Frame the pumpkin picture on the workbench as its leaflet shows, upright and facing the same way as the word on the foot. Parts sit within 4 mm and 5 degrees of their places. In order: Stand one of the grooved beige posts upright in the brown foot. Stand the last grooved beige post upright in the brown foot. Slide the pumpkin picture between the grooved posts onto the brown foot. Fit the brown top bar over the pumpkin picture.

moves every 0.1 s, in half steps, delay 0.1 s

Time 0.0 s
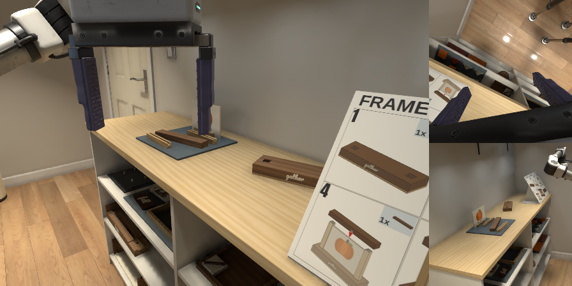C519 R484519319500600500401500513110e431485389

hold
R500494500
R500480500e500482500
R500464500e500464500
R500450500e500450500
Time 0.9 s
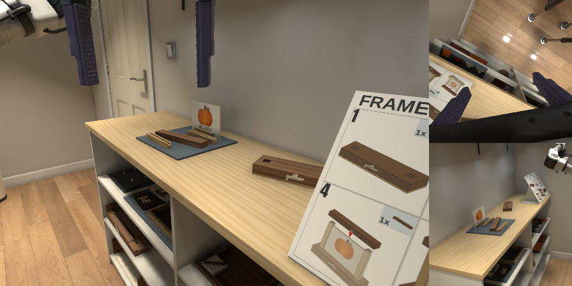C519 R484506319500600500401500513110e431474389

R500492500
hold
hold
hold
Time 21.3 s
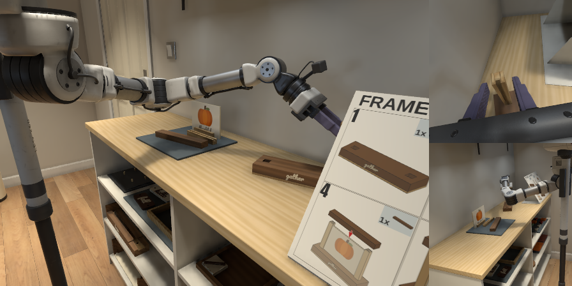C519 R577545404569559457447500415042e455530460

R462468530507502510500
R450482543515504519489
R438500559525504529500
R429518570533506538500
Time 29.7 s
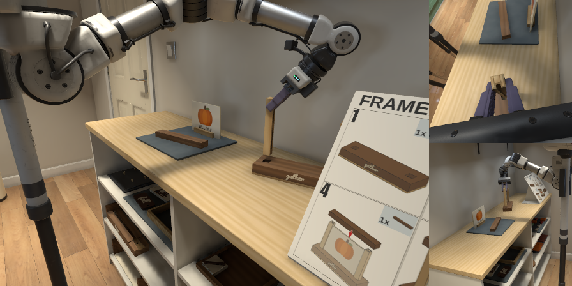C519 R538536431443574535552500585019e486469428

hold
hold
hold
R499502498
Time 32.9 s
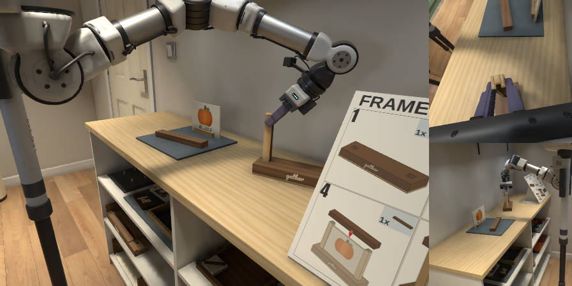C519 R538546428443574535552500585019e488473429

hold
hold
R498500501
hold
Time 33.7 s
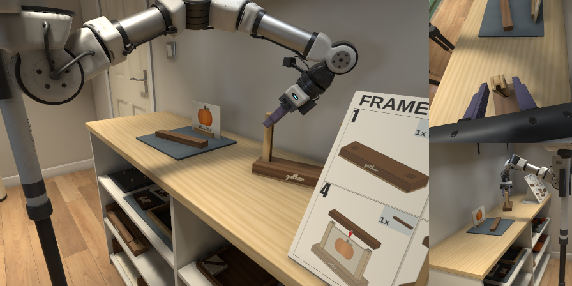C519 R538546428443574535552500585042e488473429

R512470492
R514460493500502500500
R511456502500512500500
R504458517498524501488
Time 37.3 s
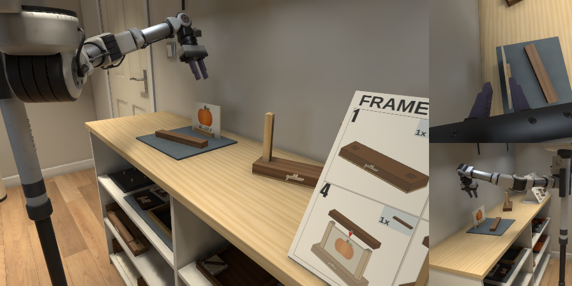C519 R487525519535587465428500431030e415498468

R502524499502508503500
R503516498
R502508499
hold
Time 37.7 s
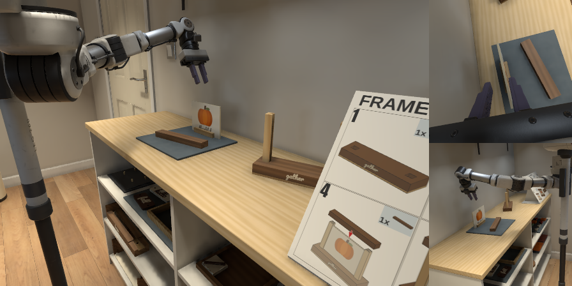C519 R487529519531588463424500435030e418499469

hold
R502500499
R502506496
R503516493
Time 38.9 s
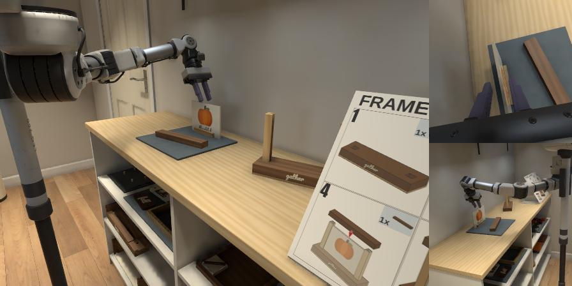C519 R491547512532587464425500434030e411510469

R510532486
R509526489
R507520493
R505512497
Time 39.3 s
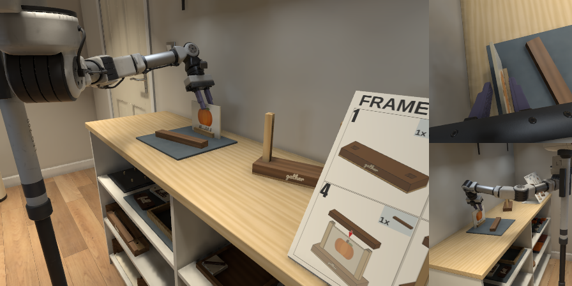C519 R493553509532587463425500434030e410514468

R502506499
hold
hold
R500500500500500500470
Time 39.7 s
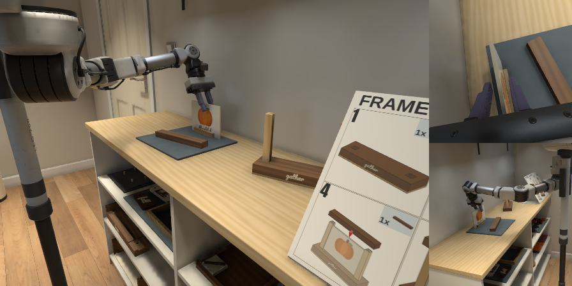C519 R494554509532587463425500434030e410515468

hold
hold
hold
hold
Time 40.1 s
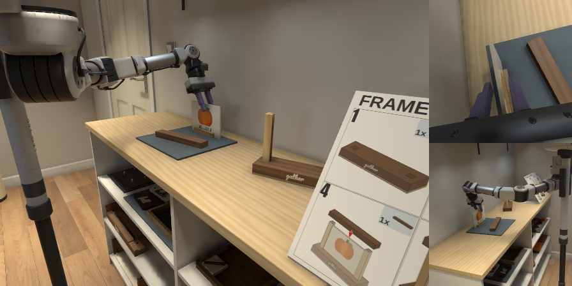C519 R494554509532587463425500434022e410515468

hold
hold
hold
hold
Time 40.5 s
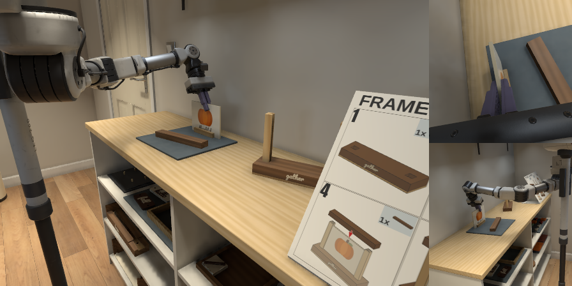C519 R494554509532587463425500434006e410515468

hold
R500492500
R500484500
R502468499
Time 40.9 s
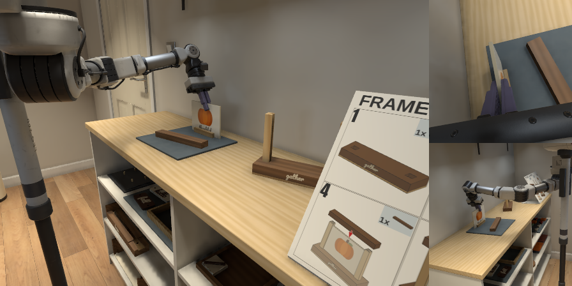C519 R494553509532587463425500434005e410515468

R504456495
R513446479500498500500
R526444460500496500500
R545448438500494500500
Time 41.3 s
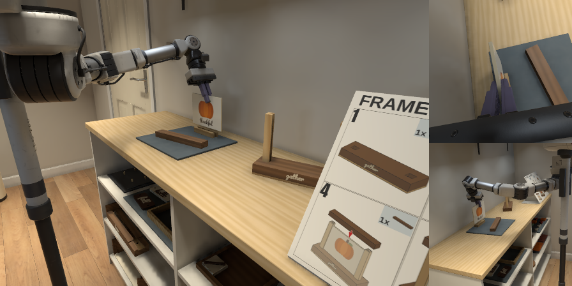C519 R496545507533587464426500433005e410511469

R559452419500494500500
R569456405500492500500
R573458400500492500500
R572460399500492500500
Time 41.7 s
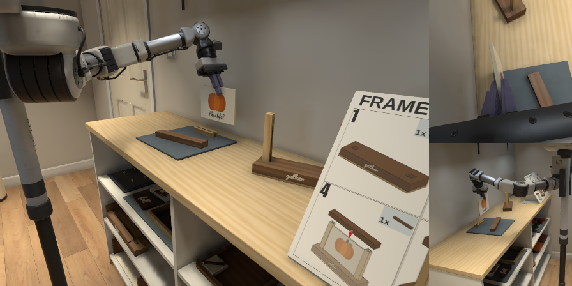C519 R508535490534588466429500429005e410507469

R572460399497492499500
R573458400497490499500
R573458400499490498500
R573458400500490500500
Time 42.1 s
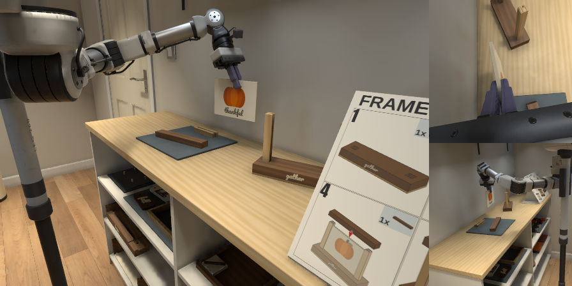C519 R523527470536588468434500425005e416503469

R573458400500492500500
R573460400500492500500
R573460400499490498500
R573458400499490498500
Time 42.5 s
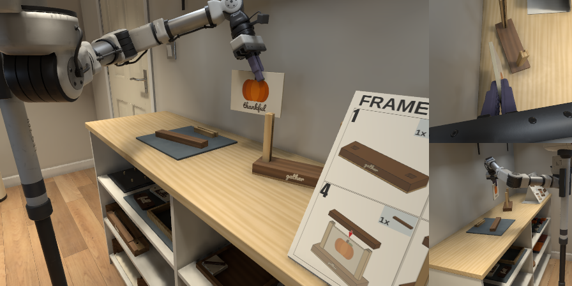C519 R537519450538588471439500421005e427495468

R573458400500490500500
R573460400500492500500
R571460401500492500500
R563470412499492498500
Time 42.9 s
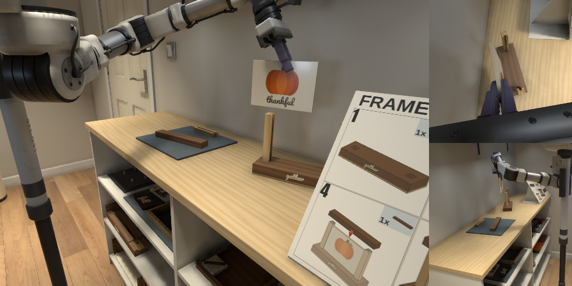C519 R552510430540588473444500417005e442486464

R555482424501494497500
R539500450
R523512470500498500500
R510520486
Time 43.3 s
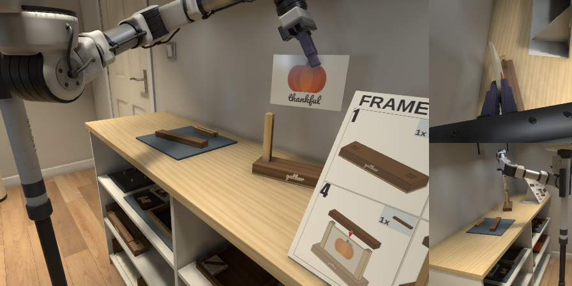C519 R562508417541587474447500415005e455481458

R504518495
hold
R498502501
hold
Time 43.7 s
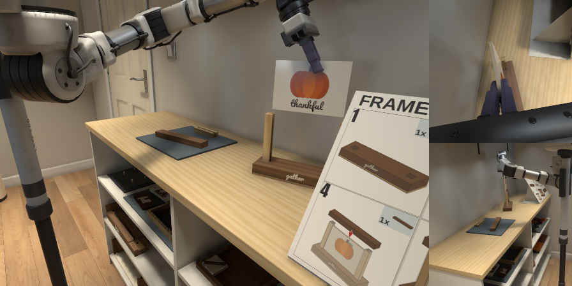C519 R563511415541587474447500415005e456482458

hold
hold
hold
R499500496
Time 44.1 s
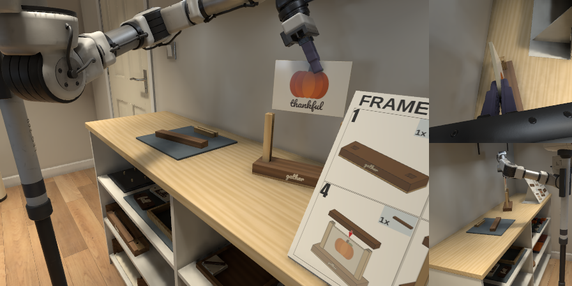C519 R563511415541587474447500415005e456482458

R497502492
R498504489
R497506492
R498508494
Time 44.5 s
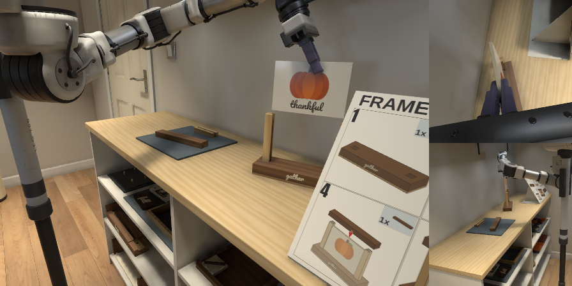C519 R563511414541587474447500415005e456482458

R498510497
R499510498
R500510500
R500510500
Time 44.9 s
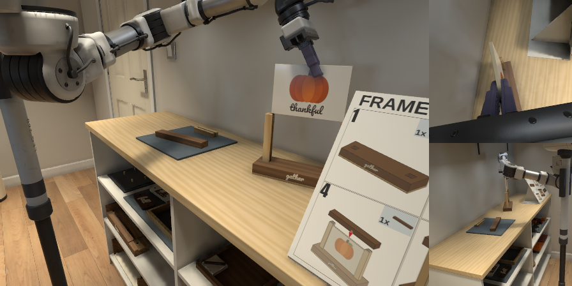C519 R562513413541587474447500415005e456483459

hold
hold
R500500500
hold
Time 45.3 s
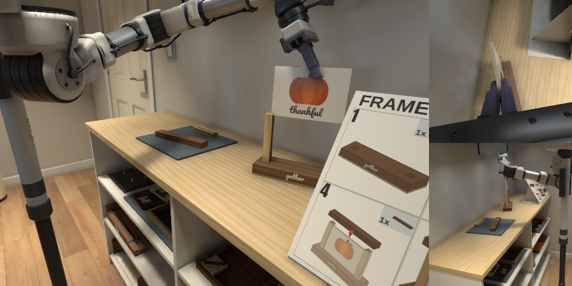C519 R562514413541587474447500415005e456483459

hold
R500510500
R500522500
R500540500
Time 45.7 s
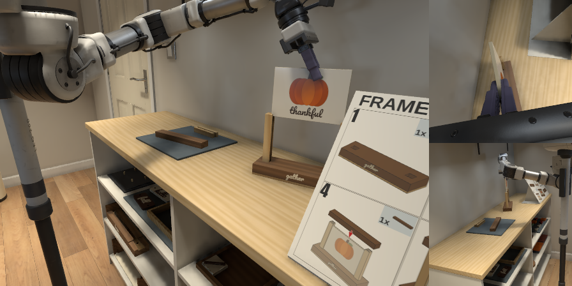C519 R562516413541588474447500415005e456483459

R500556500
R498568501
R498570501
R498570501499498498500
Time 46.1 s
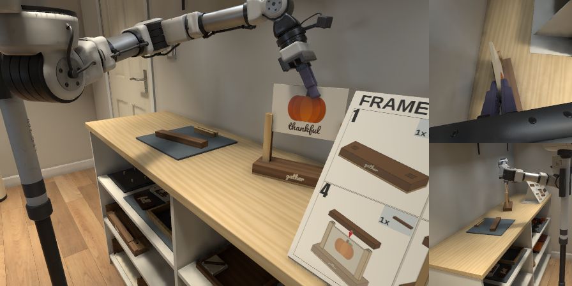C519 R562529413541587474447500415005e455490461

R500570500
R498568501
R500560500
R500546500
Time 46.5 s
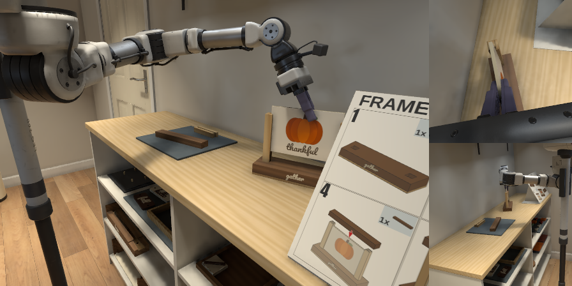C519 R562541413542587474448500415005e454495462

R500532500
R497518499
R498510501
R500504500
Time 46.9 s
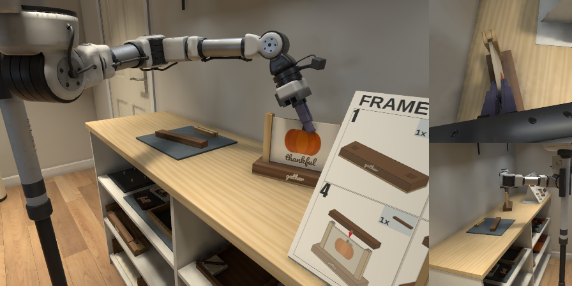C519 R562547413542587474448500415005e454498463

hold
hold
hold
R500500500500500500525
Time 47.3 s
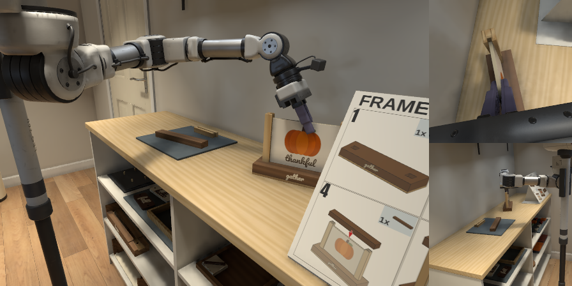C519 R562548413542587474448500415005e454499463

hold
hold
hold
hold
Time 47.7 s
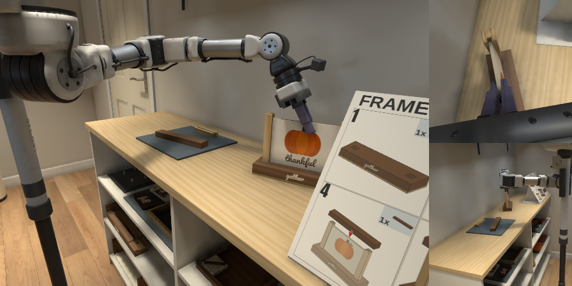C519 R562548413542587474448500415019e454499463

hold
hold
hold
R498496501
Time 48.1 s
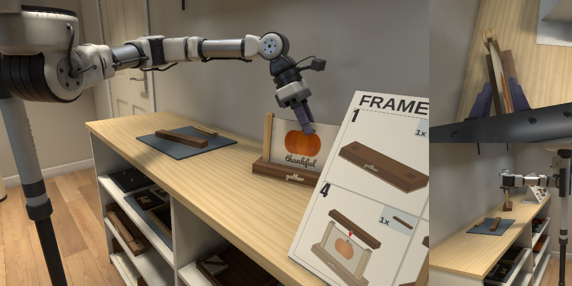C519 R562548413542587474448500415030e454499463

R497490502
R493476504
R489462505
R484446508
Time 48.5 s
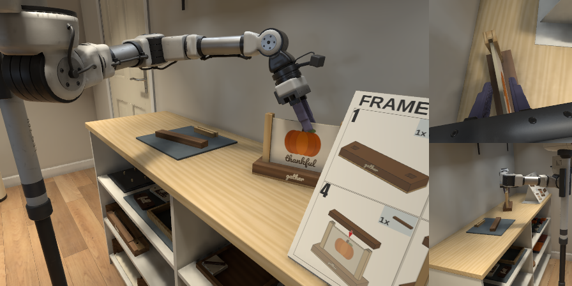C519 R561544414542587474448500415030e453498463

R477432513
R473418518500500500526
R472410519
R472412519
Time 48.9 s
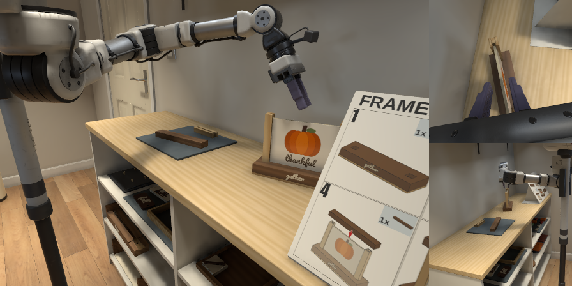C519 R557530417542587474448500415030e449492464

R473420518
R478436515
R486456507
R493476504
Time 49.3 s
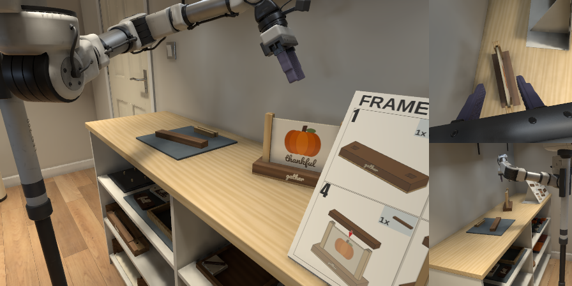C519 R552515420542587474448500415056e444485463

R497490502
hold
R500500500
hold
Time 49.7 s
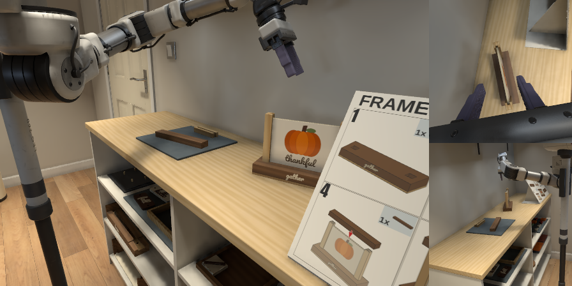C519 R551513420542587474448500415056e443484463

hold
hold
R490506509
R476512521500502500500
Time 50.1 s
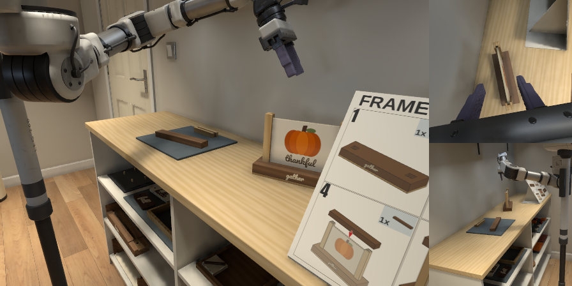C519 R551513420542587474448500415056e443484463

R450524543
R429534560499502498500
R413544575498502497500
R406548583498504497500e389550514
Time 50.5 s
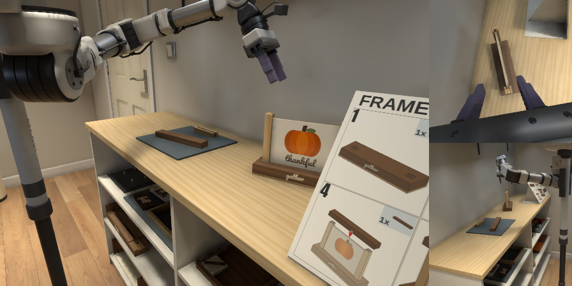C519 R540518430543586474447500415056e433488466

R403550585499504498500
R402548583499504498500
R403548582497504499500
R404548584497504499500
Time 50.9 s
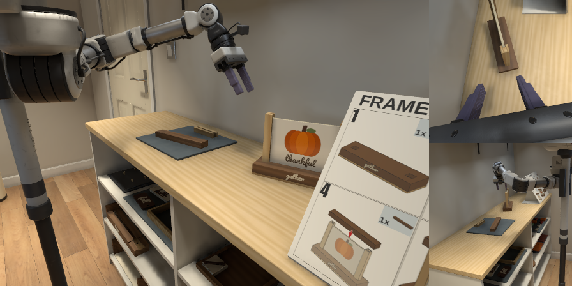C519 R520528446544585471445501417056e410499468

R403548585499504498500
R403548585498502497500
R403548585498502497500
R403548585499504498500
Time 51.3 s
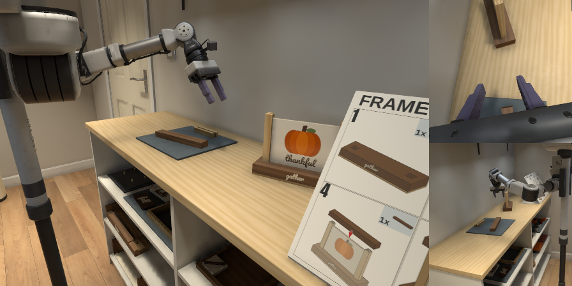C519 R501538463545584469443500418056e391511464

R403548585499504498500
R404548584
R412550576499502498500
R422550567
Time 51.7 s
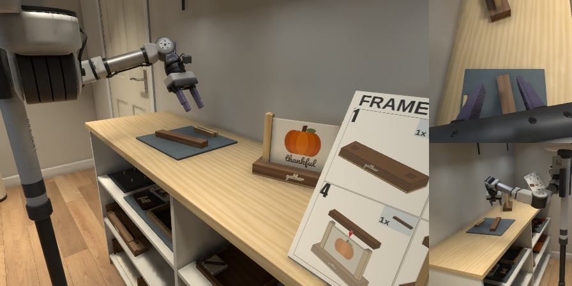C519 R481548480546583467441500419056e378520457

R446550546500502500500
R472548526500502500500
R493538507
R501524502
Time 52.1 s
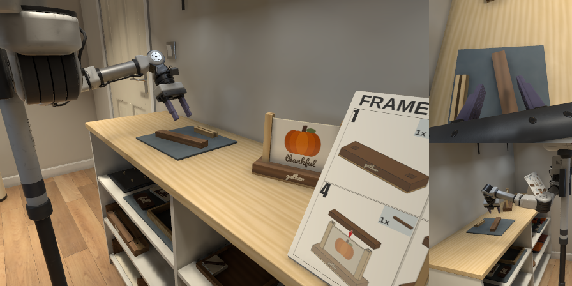C519 R472558488546582466440500420056e374526454

R502510499
hold
hold
R503508498
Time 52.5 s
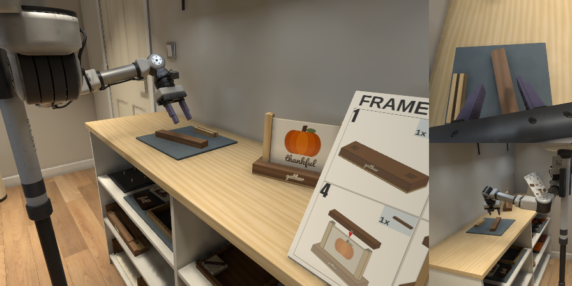C519 R472560488546582466440500420056e374527454

R506518494
R509536492
R512548489500498500500
R514556488
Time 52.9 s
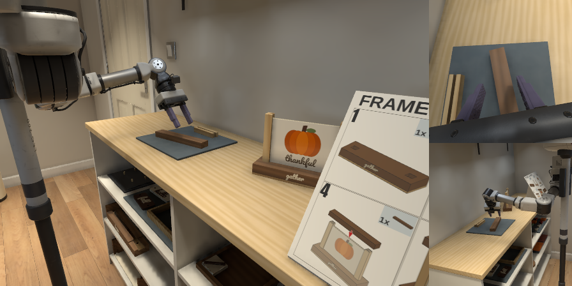C519 R473565487546582466440500420056e375529453

R511556488
R509550492
R508540494
R507526496
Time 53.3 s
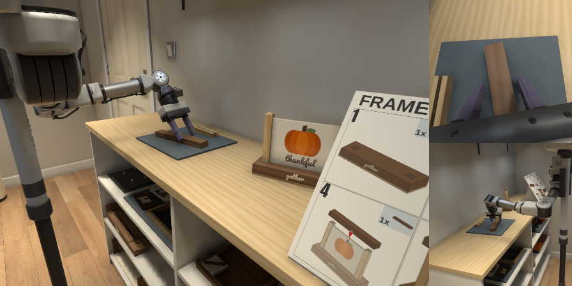C519 R475575485546582466441500420056e375535452

R503516498
R502508499
hold
hold
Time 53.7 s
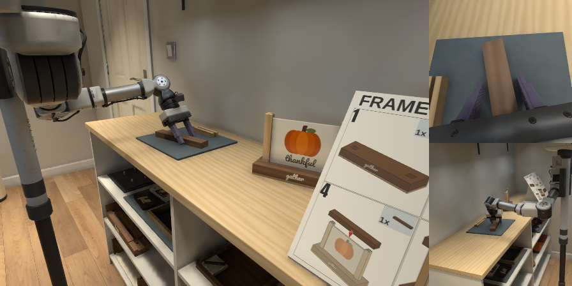C519 R476578484546582466441500420057e376537451

R500500500500500500460
R500500500500500500460
R500500500500500500460
hold
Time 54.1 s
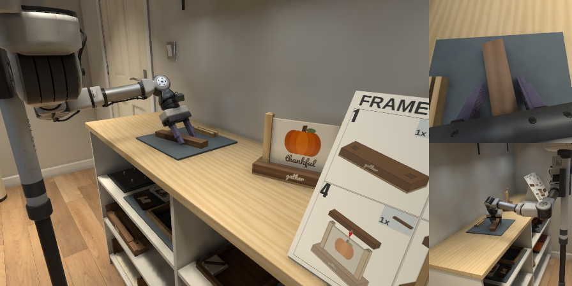C519 R476578484546582466441500420057e376536452

hold
R500500500500500500460
R500500500500500500490
R500500500500500500490
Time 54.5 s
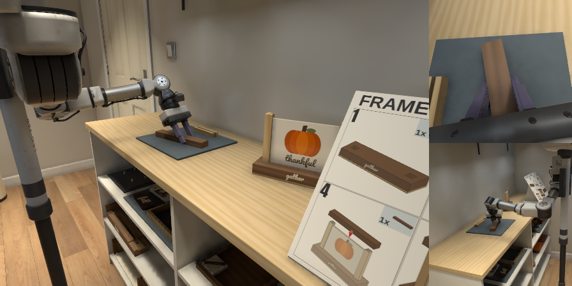C519 R476578484546582466441500420038e376536452

R500500500500500500490
hold
hold
hold
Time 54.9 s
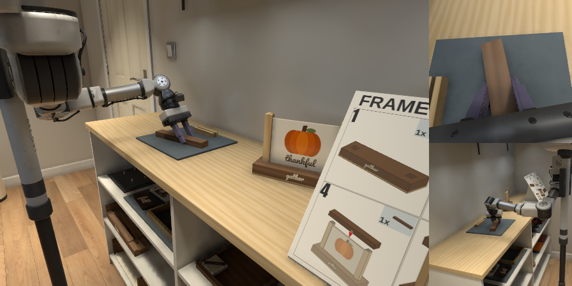C519 R476578484546582466441500420038e376536452

hold
R500494500
R500484500
R502466499
